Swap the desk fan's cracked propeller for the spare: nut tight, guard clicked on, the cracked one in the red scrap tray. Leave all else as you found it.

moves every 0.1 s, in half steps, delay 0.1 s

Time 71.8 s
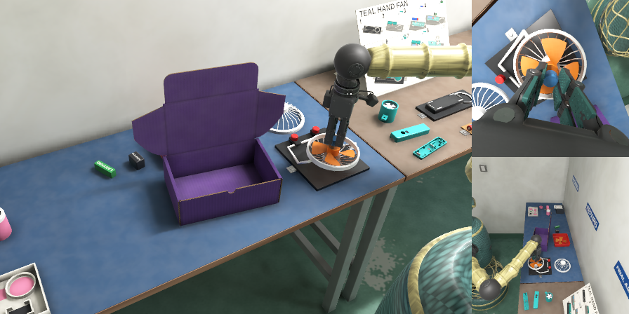C541 R582697498500600501465500406023e703639492

R502494500
hold
R502500500
R502510500
R500514500
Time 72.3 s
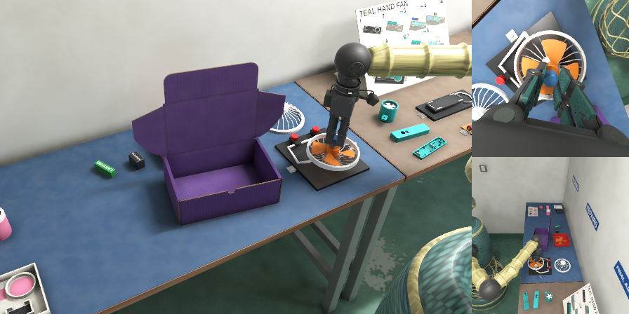C541 R583697498500600500465500406023e703639492

R500508500
hold
hold
R498502500
R498504500500504500500
R498506500500524500500
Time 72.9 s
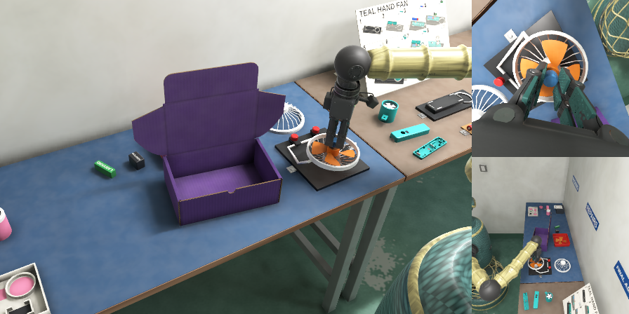C541 R583698498500600500465500406023e703639492

R500506500500546500500
R500506500500572500500
R500506500500592498500e497488495
R498504502500600498500
R498504502500600498500
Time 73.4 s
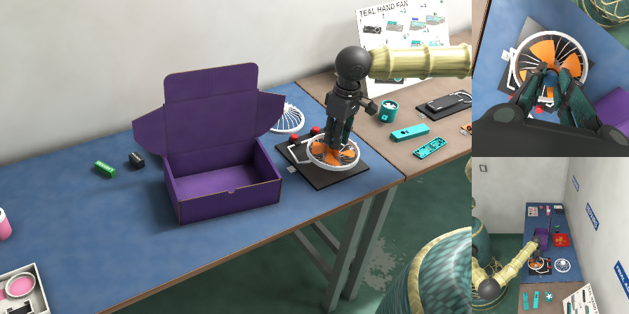C541 R583699498500600500423500436023e703637491

R498504502502602500500
R498504502502602500500
R500504502502602498500
R500504502502602498500
R500504502500602498500e494478492
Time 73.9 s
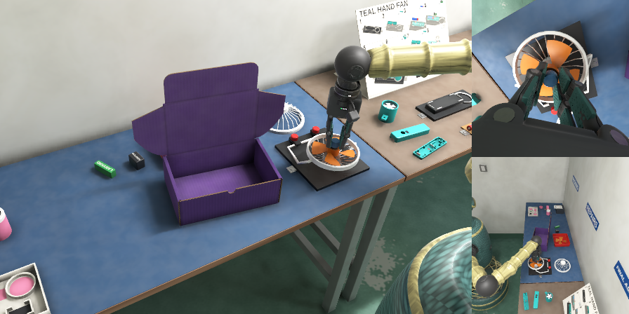C541 R583699498500600500404500527023e702630488

R500504502500602498500
R500504502502602498500
R500504502502606498500
R500504502500608498500
R500504500500606498500
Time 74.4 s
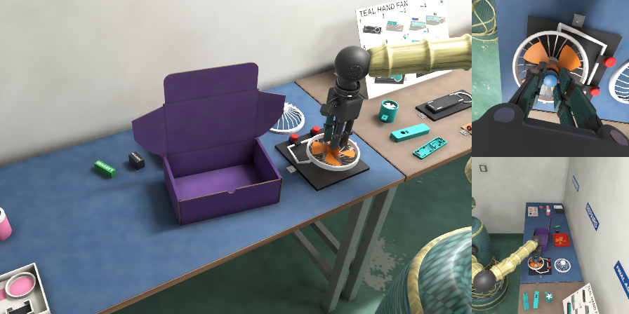C541 R583699498500600500469500595023e701622485

R500504500502608498500
R500504500502606498500
R500504500500606498500e488466483
R500504500500608498500
R500504500502606498500
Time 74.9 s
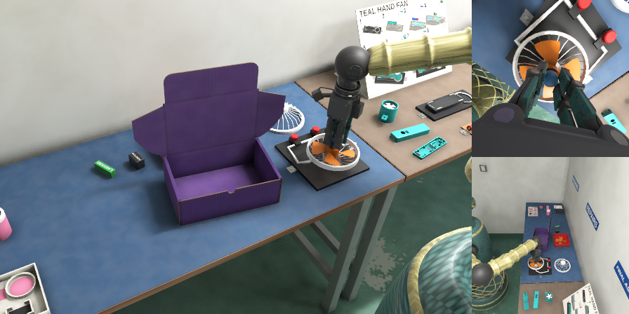C541 R583699498499600500564501577023e699613480

R500504500500606498500
R500504500500606498500
R500504500500608498500
R500504500500608498500
R500502500501604496500
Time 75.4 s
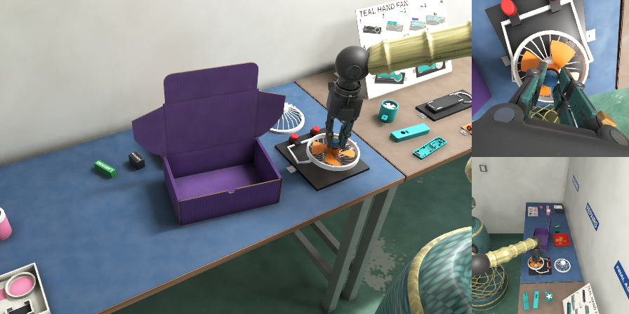C541 R583699498499600500599501485023e693601472

R500502500501604496500
R498502500500606498500
R498502500500606498500
R498502500500606498500
R498502500500594498500e450456458
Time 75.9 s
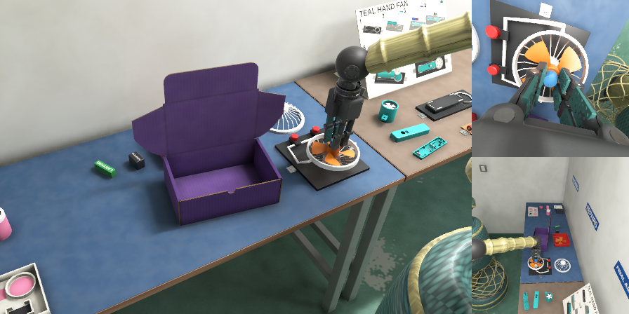C541 R583699498499600500539500408023e683586461

R498502502500572498500
R500502502500544498500
R500502502500518498500
hold
hold
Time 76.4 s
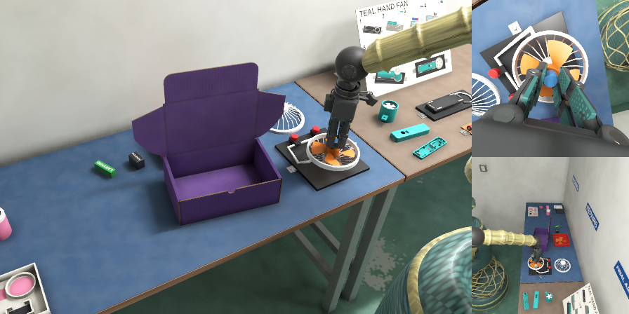C541 R583699498500600500483500402023e675578453

R500500500500500500500
hold
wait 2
R500500500500476500510
R498502502500450500500
R498502502500424500500
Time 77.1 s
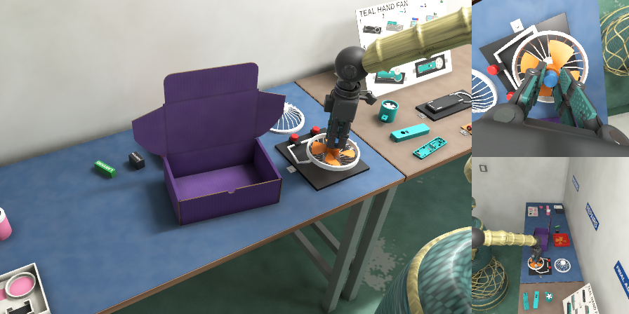C541 R583699498500600500495500400032e676579454

R498500500500404500500
R500500498498396500500
R500502498498396500500
R498500500500396500500
R498500500500394500500
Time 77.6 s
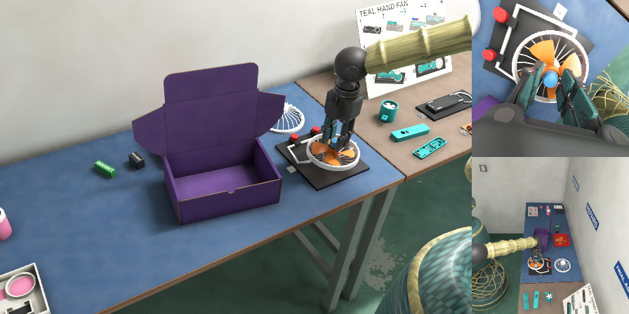C541 R583699498500600500576500436033e687592466

R500500500498394500500
R500500500498396502500
R500500500500396502500
R500500498500396500500
R498502498498396500500
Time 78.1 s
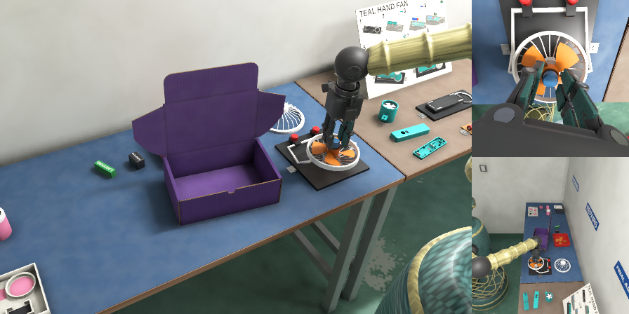C541 R583699498500600500595500531033e695605475

R498502500498396500500
R500500500500394502500
R500498500500394502500
R498500498498396500500
R498500500500396500500
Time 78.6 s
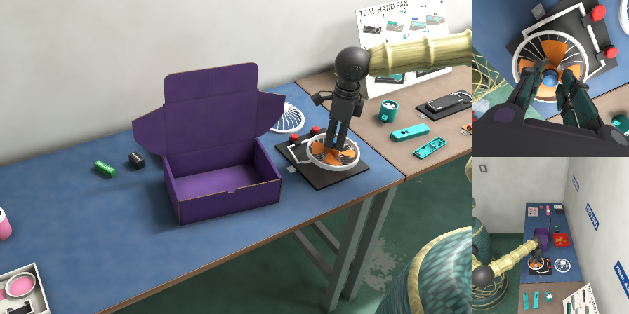C541 R583699498500600500524500597033e700616482

R500500500500396500500
R500500498498396500500
R498500500498396500500e506536518
R498500500500394500500
R500500500500396500500
